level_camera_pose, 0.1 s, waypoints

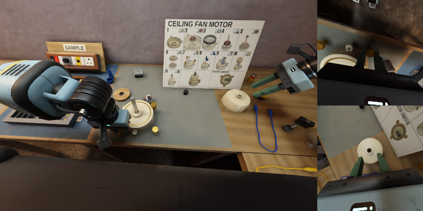R 395 316 294, -48 86 15, 30 0 95, 40. L -149 395 153, 0 100 1, -100 0 2, 23. Base. Camera 1249, 0 82 57, 100 0 0
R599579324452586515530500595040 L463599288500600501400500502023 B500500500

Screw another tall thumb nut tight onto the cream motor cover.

R599579324452587515530500595040 L463594288500600500400500502000
